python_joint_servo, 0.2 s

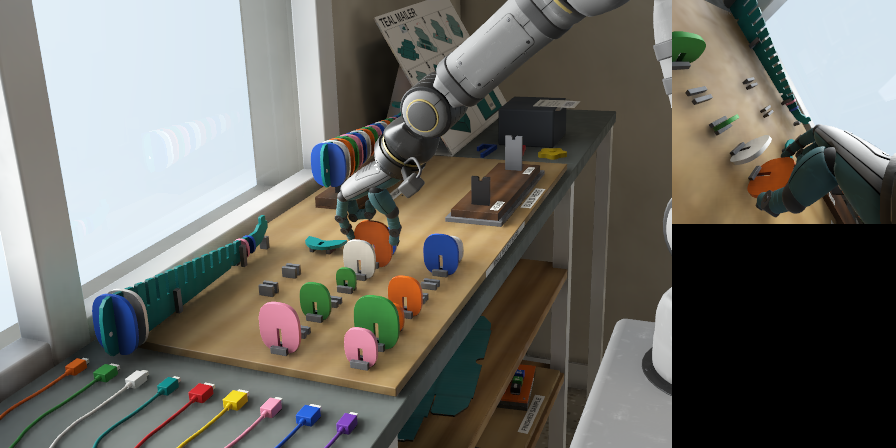R joints 23 10 7 119 -15 12 -7, 493 -129 57, 0 -25 -97, 100 0 0, 32, tips 13 7 105, 12 68 105, 5 37 56. Torso joints 516. Base. Camera 52 847 457, 42 -84 -34, -90 -43 -6
arm.servo_j([0.398, 0.177, 0.127, 2.084, -0.261, 0.202, -0.129])
arm.gripper.move(0.032)
arm.move_thumb(0.013, 0.007, 0.105)
arm.move_index(0.012, 0.068, 0.105)
arm.move_middle(0.005, 0.037, 0.056)
torso.move(0.516)
base.move(0.000, 0.000, 0.000)

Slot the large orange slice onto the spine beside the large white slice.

arm.servo_j([0.423, 0.134, 0.162, 2.053, -0.214, 0.276, -0.171])
arm.gripper.move(0.017)
arm.move_thumb(0.014, 0.027, 0.102)
arm.move_index(0.014, 0.049, 0.102)
arm.move_middle(0.005, 0.037, 0.054)
